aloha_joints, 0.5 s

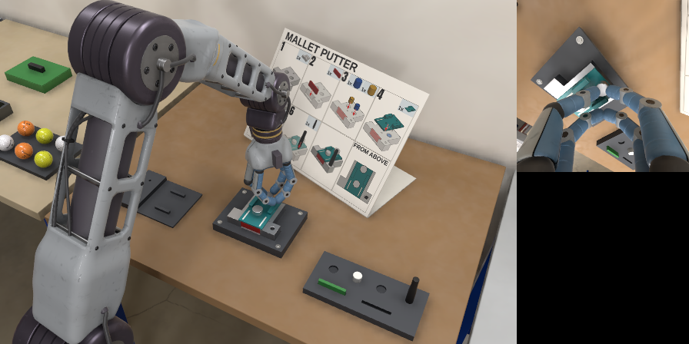R joints 4 24 108 -8 52 39, 802 -63 74, -7 -10 -99, 78 -62 1, 7, tips 18 -11 145, 18 12 146, -18 7 143, -18 -6 143. Torso joints 332. Base. Camera 108 -420 842, 65 36 -67, 48 -88 -1
[0.071, 0.417, 1.884, -0.138, 0.910, 0.688, 0.05, 0.018, -0.011, 0.145, 0.018, 0.012, 0.146, -0.018, 0.007, 0.143, -0.018, -0.006, 0.143, 0.332, 0.000, 0.000, 0.000]

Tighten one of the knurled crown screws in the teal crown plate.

[0.105, 0.434, 1.862, 0.030, 0.975, 1.742, 0.00, 0.018, -0.004, 0.142, 0.018, -0.001, 0.140, -0.018, 0.001, 0.140, -0.018, 0.000, 0.140, 0.332, 0.000, 0.000, 0.000]
